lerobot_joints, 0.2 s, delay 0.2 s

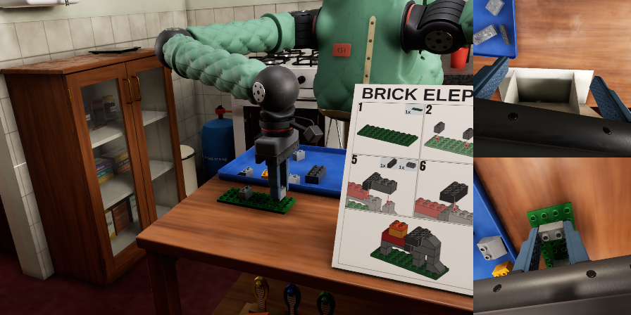R joints 90 15 -96 86 -90 84 -27, 810 114 40, 0 0 -100, 99 13 0, 30. L joints 146 76 -125 119 110 -101 41, 581 468 318, 0 0 -100, 0 100 0, 110. Torso joints 554. Camera 1479 537 400, -74 -58 -34, -60 80 -7
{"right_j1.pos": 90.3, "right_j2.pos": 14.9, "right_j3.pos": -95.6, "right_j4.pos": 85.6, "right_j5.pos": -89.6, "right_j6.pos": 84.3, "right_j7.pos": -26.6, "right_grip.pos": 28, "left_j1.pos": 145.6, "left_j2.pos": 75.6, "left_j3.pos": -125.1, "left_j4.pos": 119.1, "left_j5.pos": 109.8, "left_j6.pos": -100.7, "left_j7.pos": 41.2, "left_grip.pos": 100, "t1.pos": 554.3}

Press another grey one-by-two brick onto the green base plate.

{"right_j1.pos": 89.7, "right_j2.pos": 14.9, "right_j3.pos": -96.0, "right_j4.pos": 85.6, "right_j5.pos": -90.2, "right_j6.pos": 83.8, "right_j7.pos": -26.5, "right_grip.pos": 18, "left_j1.pos": 145.6, "left_j2.pos": 75.6, "left_j3.pos": -125.0, "left_j4.pos": 119.1, "left_j5.pos": 109.9, "left_j6.pos": -100.8, "left_j7.pos": 41.3, "left_grip.pos": 100, "t1.pos": 553.9}
